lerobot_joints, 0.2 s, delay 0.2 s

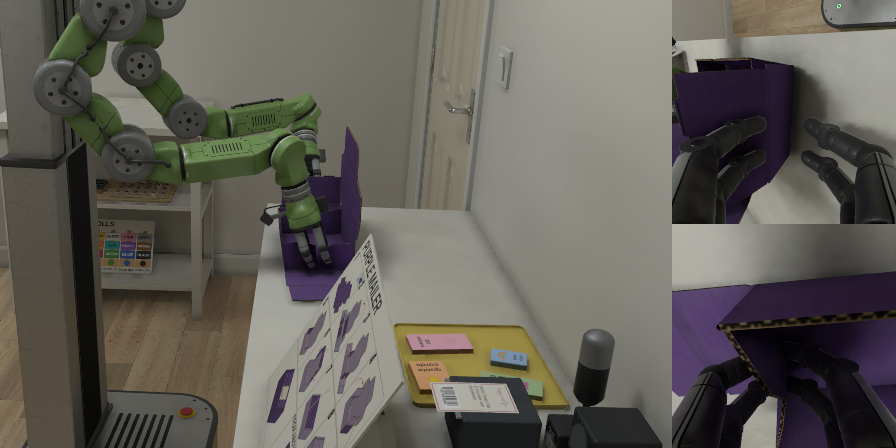R joints -17 -33 61 68 23 -92 -49, 473 -99 24, 33 2 -94, -5 100 0, 0, tips 17 -9 145, 18 3 145, -18 5 144, -18 -7 144. L joints 23 -19 47 69 94 -133 -48, 442 167 72, 11 -70 -71, -8 70 -70, 36, tips 18 27 146, 18 -25 146, -18 -26 147, -18 26 147. Torso joints 734. Base. Camera 473 -1681 689, 2 94 -34, 100 0 5
{"right_j1.pos": -16.7, "right_j2.pos": -33.5, "right_j3.pos": 60.9, "right_j4.pos": 68.2, "right_j5.pos": 22.6, "right_j6.pos": -91.5, "right_j7.pos": -48.7, "right_grip.pos": 0, "right_thumb_x.pos": 17.4, "right_thumb_y.pos": -8.6, "right_thumb_z.pos": 144.9, "right_index_x.pos": 18.4, "right_index_y.pos": 3.3, "right_index_z.pos": 144.7, "right_middle_x.pos": -18.4, "right_middle_y.pos": 4.5, "right_middle_z.pos": 144.4, "right_ring_x.pos": -18.4, "right_ring_y.pos": -7.2, "right_ring_z.pos": 144.4, "left_j1.pos": 23.2, "left_j2.pos": -18.8, "left_j3.pos": 46.8, "left_j4.pos": 69.0, "left_j5.pos": 93.9, "left_j6.pos": -132.9, "left_j7.pos": -48.0, "left_grip.pos": 28, "left_thumb_x.pos": 18.2, "left_thumb_y.pos": 26.7, "left_thumb_z.pos": 146.4, "left_index_x.pos": 18.4, "left_index_y.pos": -25.2, "left_index_z.pos": 146.3, "left_middle_x.pos": -18.4, "left_middle_y.pos": -25.7, "left_middle_z.pos": 146.5, "left_ring_x.pos": -18.4, "left_ring_y.pos": 25.9, "left_ring_z.pos": 146.8, "t1.pos": 733.7, "forward.pos": 0.0, "left.pos": 0.0, "turn_left.pos": 0.0}

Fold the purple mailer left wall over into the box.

{"right_j1.pos": -16.4, "right_j2.pos": -32.8, "right_j3.pos": 59.9, "right_j4.pos": 67.0, "right_j5.pos": 22.6, "right_j6.pos": -90.9, "right_j7.pos": -49.2, "right_grip.pos": 0, "right_thumb_x.pos": 18.5, "right_thumb_y.pos": 21.8, "right_thumb_z.pos": 124.3, "right_index_x.pos": 18.4, "right_index_y.pos": -37.3, "right_index_z.pos": 110.1, "right_middle_x.pos": -18.9, "right_middle_y.pos": -36.4, "right_middle_z.pos": 112.0, "right_ring_x.pos": -18.4, "right_ring_y.pos": 34.7, "right_ring_z.pos": 112.3, "left_j1.pos": 12.1, "left_j2.pos": -21.4, "left_j3.pos": 48.3, "left_j4.pos": 74.7, "left_j5.pos": 84.0, "left_j6.pos": -126.1, "left_j7.pos": -42.5, "left_grip.pos": 51, "left_thumb_x.pos": 18.2, "left_thumb_y.pos": 35.8, "left_thumb_z.pos": 146.3, "left_index_x.pos": 18.4, "left_index_y.pos": -44.8, "left_index_z.pos": 146.2, "left_middle_x.pos": -18.4, "left_middle_y.pos": -36.2, "left_middle_z.pos": 146.5, "left_ring_x.pos": -18.4, "left_ring_y.pos": 36.4, "left_ring_z.pos": 146.8, "t1.pos": 733.0, "forward.pos": 0.1, "left.pos": -0.1, "turn_left.pos": 0.0}
